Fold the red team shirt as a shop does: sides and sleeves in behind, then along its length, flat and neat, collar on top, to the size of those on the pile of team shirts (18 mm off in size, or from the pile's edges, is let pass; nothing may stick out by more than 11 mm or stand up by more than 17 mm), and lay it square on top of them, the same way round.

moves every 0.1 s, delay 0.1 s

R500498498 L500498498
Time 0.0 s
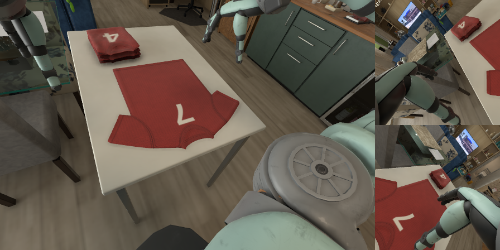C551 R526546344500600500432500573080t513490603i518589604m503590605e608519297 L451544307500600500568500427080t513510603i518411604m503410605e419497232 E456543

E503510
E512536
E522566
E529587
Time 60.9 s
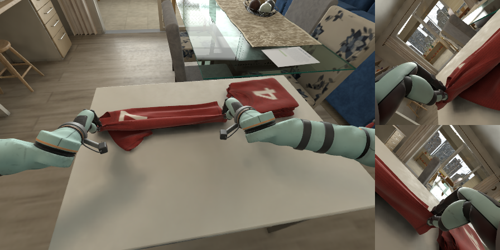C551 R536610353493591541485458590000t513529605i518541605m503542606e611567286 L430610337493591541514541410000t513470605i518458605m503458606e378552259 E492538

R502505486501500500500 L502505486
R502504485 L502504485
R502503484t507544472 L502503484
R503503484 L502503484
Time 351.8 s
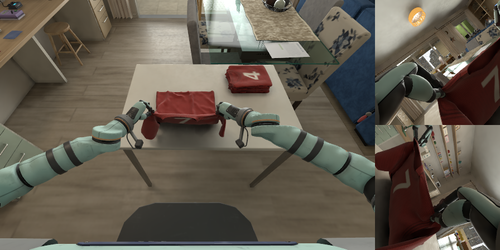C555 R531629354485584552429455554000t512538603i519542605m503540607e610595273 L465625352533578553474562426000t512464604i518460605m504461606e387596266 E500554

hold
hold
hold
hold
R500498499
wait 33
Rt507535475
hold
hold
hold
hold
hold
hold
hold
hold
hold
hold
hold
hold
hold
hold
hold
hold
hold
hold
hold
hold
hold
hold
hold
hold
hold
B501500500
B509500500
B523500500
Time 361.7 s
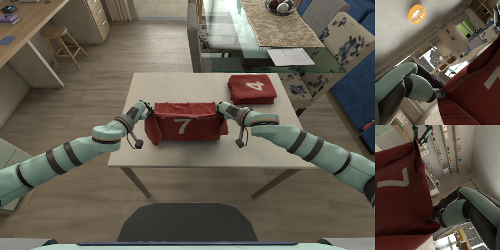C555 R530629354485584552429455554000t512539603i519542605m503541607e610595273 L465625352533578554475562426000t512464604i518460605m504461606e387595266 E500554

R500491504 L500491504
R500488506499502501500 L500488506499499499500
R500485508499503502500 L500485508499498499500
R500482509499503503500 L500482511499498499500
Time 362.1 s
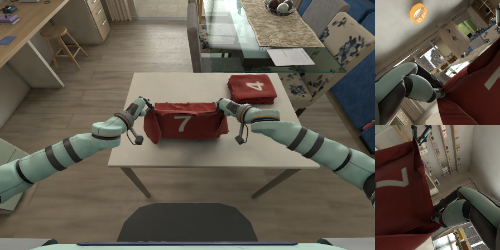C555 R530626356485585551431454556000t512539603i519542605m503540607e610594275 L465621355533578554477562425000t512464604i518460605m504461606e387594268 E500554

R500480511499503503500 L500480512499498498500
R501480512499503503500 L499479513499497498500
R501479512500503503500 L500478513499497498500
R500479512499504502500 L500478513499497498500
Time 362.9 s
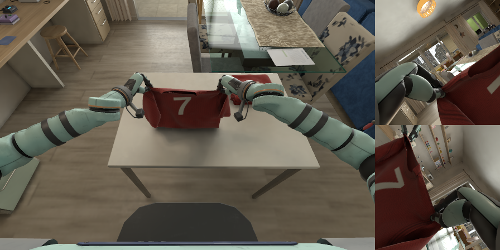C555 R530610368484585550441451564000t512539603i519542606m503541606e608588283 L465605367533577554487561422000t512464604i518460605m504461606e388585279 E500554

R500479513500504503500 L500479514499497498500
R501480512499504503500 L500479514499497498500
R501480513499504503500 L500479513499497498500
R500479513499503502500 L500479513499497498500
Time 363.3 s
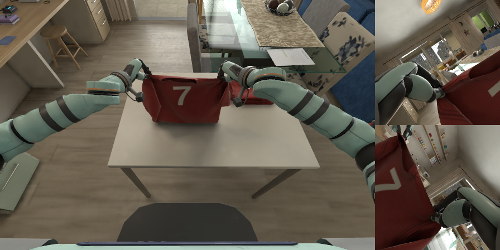C555 R530600374482585549448449569000t512539603i519543606m503540607e605583289 L465596374534577554493559420000t512464604i518460605m504461606e391580286 E500554

R500479513499503502500 L500479514499497498500
R500479513500503503500 L500479514499497498500
R500479513500503502500 L499479513500497498500
R500480513500503502500 L499479513500497498500e506487512
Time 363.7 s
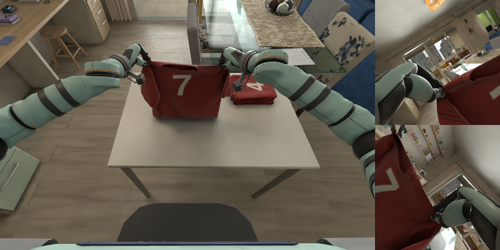C555 R530592381481585549453449572000t512539603i519543606m503541607e603579294 L465587381534577554498558419000t512464604i518460605m504461606e393576291 E500554

R500480514500503502500 L500479514500497498500
R501479514500504502500 L500480514500497498500
R501479513500504502500 L500480514499497498500
R500480513500503502500 L500479514499497498500
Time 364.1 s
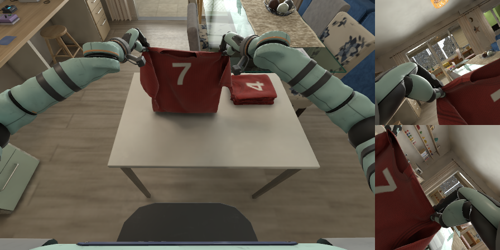C555 R530585387482585549457448574000t512539603i519543606m503541607e600576298 L465580387534576555503558419000t512464604i518460605m504461605e395571295 E500554

R500480514500503502500 L500479514500497498500
R500479515499503503500 L500479514500497498500
R500479515500503503500 L500480514500497498500
R500480515500503502500 L500480515500497498500
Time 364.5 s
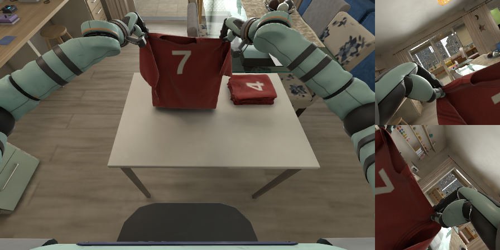C555 R530575395480585549463447577000t512539603i519543606m503541607e595569303 L465571394534576556509556418000t512464604i518460605m504461605e400566300 E500554

R501480515500503502500 L500480516500497498500
R501480515500503502500 L500480516500497498500
R500480516500503502500 L500480516500497498500
R500479517500503501500 L500480516e513483511
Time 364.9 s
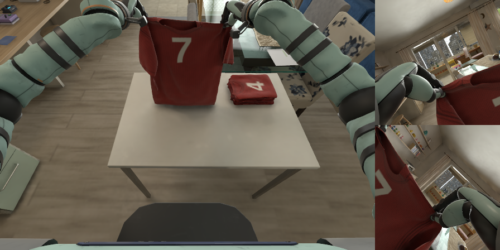C555 R530567402480585549468447578000t512539603i519543606m503541607e590564307 L465563402534575557514556418000t512464604i518460605m504461605e406561305 E500554

R500479518500502501500 L500479517500498499500
R500480518501502501500 L499480518500498499500
R500484519501502501500 L500484519
R500491520 L500490520501499499500
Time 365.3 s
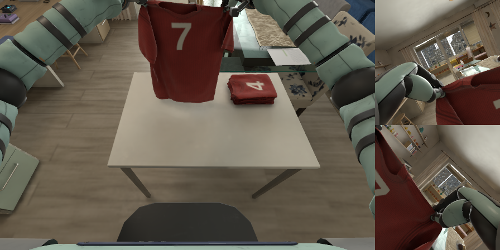C556 R530560410480585549471447579000t512539603i519543606m503541607e584558311 L465555410534575557516555418000t512464604i518460605m504461605e410554308 E500554

R500497521 L500497521
R501501521 L500502521
R500504518501501500500 L500504519
R500504515 L500505515
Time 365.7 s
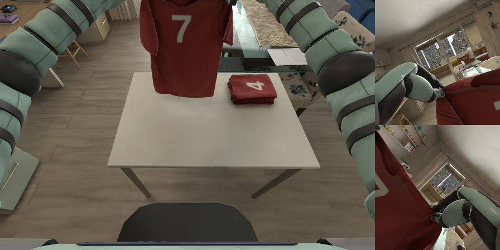C556 R530559421480585549472447580000t512539603i519543606m503541607e572551315 L465554421534575557517555418000t512464604i518460605m504461605e421550312 E500554

R500504510 L500504509
R500503505 L500502505
hold
L500499498500499500500
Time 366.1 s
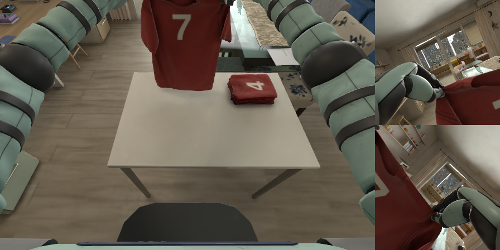C556 R530561426480584550472446580000t512539603i519543606m503541607e565548315 L465556425534574557517555418000t512464604i518460605m504461605e426549313 E500554

hold
hold
hold
hold
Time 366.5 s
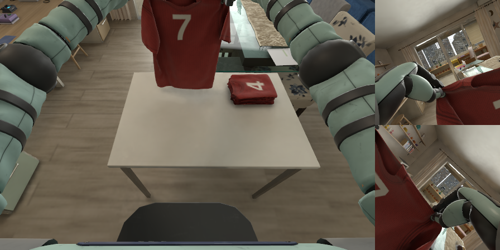C556 R530561426480584550472446580000t512539603i519543606m503541607e565548316 L465556426534574558518555419000t512464604i518460605m504461605e426549313 E500554

R500499496 L500499497
R500499494 L501499497
hold
hold
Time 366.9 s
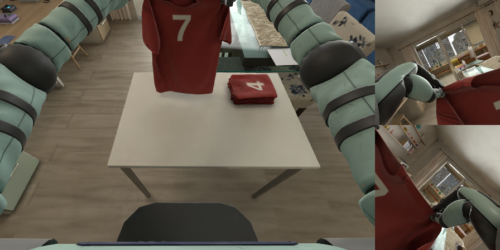C556 R530561425480584550472446580000t512539603i519543606m503541607e566549315 L465557425534574558518555418000t512464604i518460605m504461605e426550313 E500554

R501498497
hold
hold
hold
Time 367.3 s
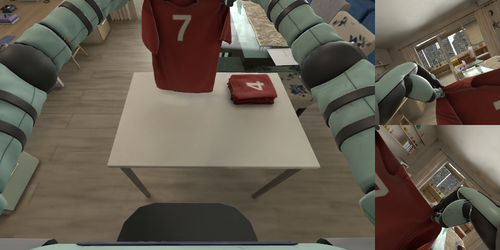C556 R530561426480584550472446580000t512539603i519543606m503541607e566549315 L465557425534574558518555419000t512464604i518460605m504461605e426550313 E500554

R500501495 L500501496
R500503494 L500503495
R501506493 L500507493
R501510492500499500500 L500511492
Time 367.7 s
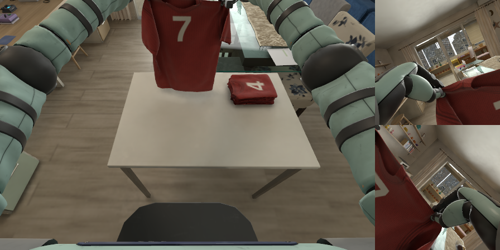C556 R530563425480584550472446580000t512539603i519543606m503541607e568552315 L465558425534574558518555419000t512464604i518460605m504461605e424552313 E500554

R500514490 L500514490
R500516489500499499500 L500517488
R500518488 L499519487
R500519487500499500500e512513495 L499519487
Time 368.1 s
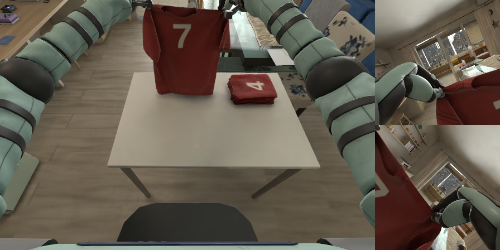C556 R530570422481584550471446579000t512539603i519543606m503541607e573558313 L465566421533574558518555419000t512464604i518460605m504461605e419559311 E500554

R500519486 L500519486
R501518486500499500500 L500518486
R500518486500498499500 L500518486500501500500e491512494
R500516486500498499500 L500517485500501501500
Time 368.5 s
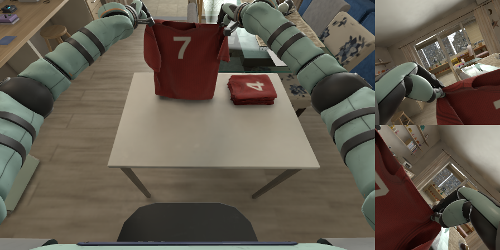C555 R530579417480584550470446579000t512539603i519543606m503541607e579565311 L465575416534574558518555419000t512464604i518460605m504461605e415566308 E500554

R500515485500498499500 L500516484500502501500
R500515484500497498500 L500515484500502501500
R500515484500497498500 L500515484500502501500
R500514484500497499500 L500515484501502501500
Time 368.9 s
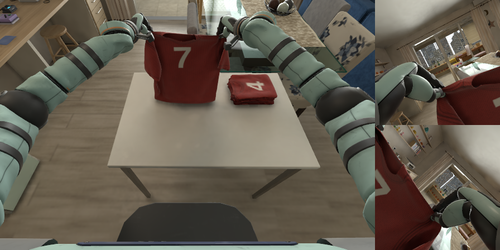C556 R530586411481585549466447578000t512539603i519543606m503541607e583570308 L465582410534575557515556418000t512464604i518460605m504461605e411570305 E500554

R500514483501497499500 L500514483501502501500
R500514483501498498500 L500514483500502502500
R500513483500498498500 L500513483500502502500
R499513483500497498500 L500513482501502501500
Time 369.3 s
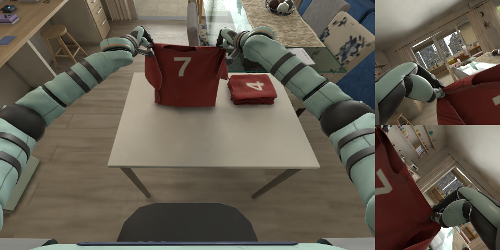C556 R530594404481585550461447576000t512539603i519543606m503541607e589577303 L465590403533575557511557419000t512464604i518460605m504461605e407578299 E500554

R500513482500497498500 L500513482501503501500
R500513482501497499500 L500513483
R500512483501497499500 L500512483500502501500
R500512483500497498500 L500512482500502502500e492506491
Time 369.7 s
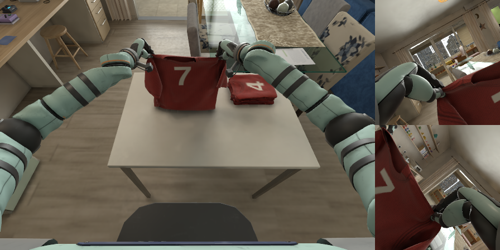C555 R530599398481585549458447574000t512539603i519543606m503541607e592581300 L465595396534575557508558419000t512464604i518460605m504461605e404582296 E500554

R500512483500498498500 L500512482501502502500
R500512483500498498500 L500512483501503501500
R500512483501497498500 L500512483501503502500
R500512483501496498500 L500512483501503502500
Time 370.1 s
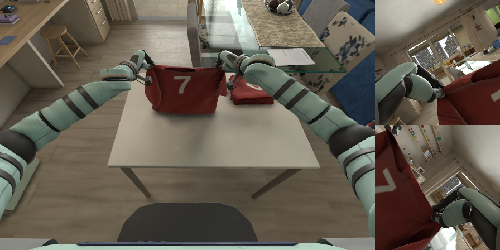C555 R530606390482585549453448572000t512539603i519543606m503541607e596587294 L465602388534575556503559419000t512464604i518460605m504461605e400587290 E500554

R500511483500496498500 L500511484500504502500
R500511483500496497500 L500511484500504503500
R500511484501496497500 L500511483501504503500
R500512484501496497500 L500510484501503503500
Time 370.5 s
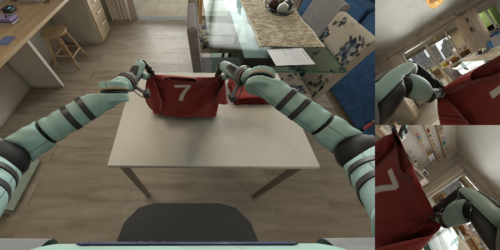C555 R530612383482585549447450568000t512539603i519543606m503541607e599589290 L465608381534576555497560420000t512464604i518460605m504461605e397590285 E500554

R500511483501497497500 L500511484501503502500
R500510483500497498500 L500511483501504502500
R500510483500496498500 L500510483501504503500e492500492
R500510483501496497500 L500510483500504503500e493499493
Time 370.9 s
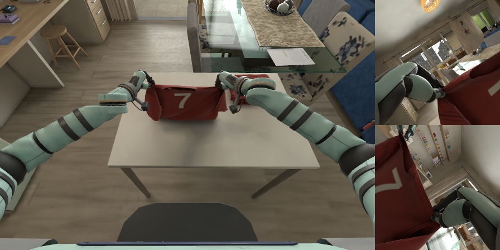C555 R530616377483585549443451565000t512539603i519543606m503541607e601591286 L465612375534576555491561421000t512464604i518460605m504461605e395592281 E500554

R500510483501496497500 L500509483500504503500e494502491
R500510483501496497500 L500509483501503502500e495504490
R500510482501497498500 L500509482501503502500e495504489
R500509482501497498500 L500509482501503503500
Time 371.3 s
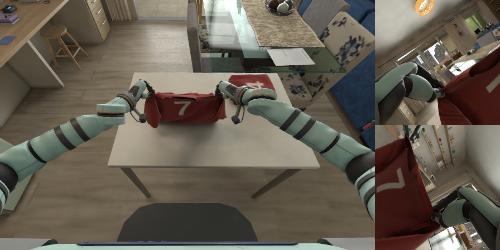C555 R530622370484585550437452561000t512539603i519543606m503541607e604593282 L465617368534577554485561422000t512464604i518460605m504461605e392593277 E500554

R500509482501497497500 L500509482501503503500
R500509481501497498500 L500509481501503502500
R500508482501497498500 L499508481501503502500
R500508483501497498500 L500507482502503502500
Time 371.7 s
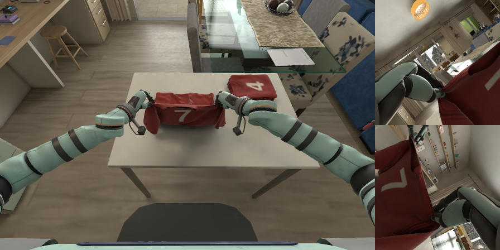C555 R530627361485585551433454557000t512539603i519543606m503541607e607596276 L465623360533578553479561424000t512464604i518460605m504461605e390596269 E500554

R500506485501498498500 L500506485
R500504488501498498500 L500504488501502501500
R500503491 L500502492
R501502494 L500502494
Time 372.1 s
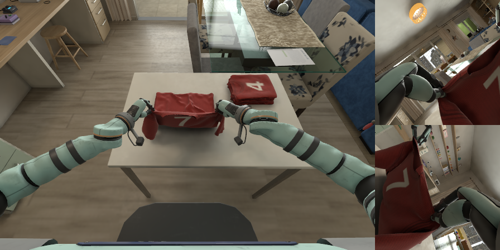C555 R530630356485585551430455555000t512539603i519543606m503541607e608598273 L465625355533577554475562426000t512464604i518460605m504461605e389598266 E500554

hold
R500499498
hold
hold
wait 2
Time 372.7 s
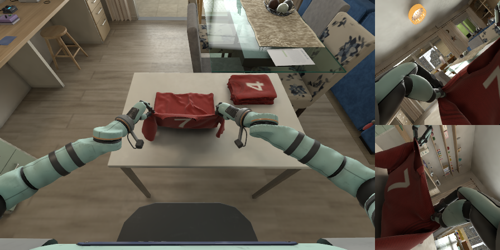C555 R530630355485585551430455555000t512539603i519543606m503541607e608598271 L465626353533578554475562426000t512464604i518460605m504461605e389598264 E500554

R501498500
R501498501 L500498500
hold
R500499500
hold
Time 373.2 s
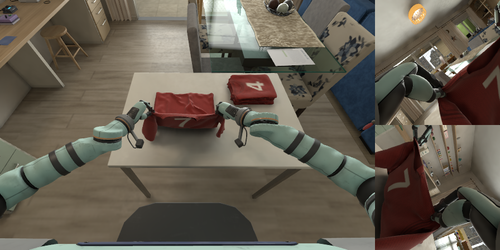C555 R530630355485585551430455555000t512539603i519543606m503541607e608598272 L465626353533578554475562426000t512464604i518460605m504461605e389598265 E500554

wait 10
R500500498 L499499498
R500502497 L499501496
R501503496 L498503494
R501505494 L498504493
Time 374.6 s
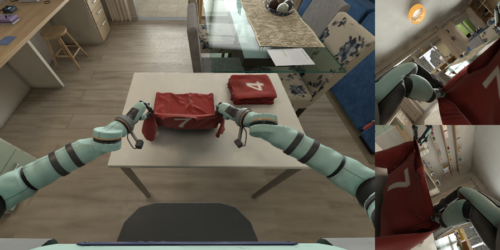C555 R530631355485585551430455555000t512539603i519543606m503541607e608598271 L465626353533578554475562426000t512464604i518460605m504461605e389599264 E500554

R500508493 L498506491500501501500
R500509493 L499507490
R500510492 L499508489i495528482
R500511491 L499508490
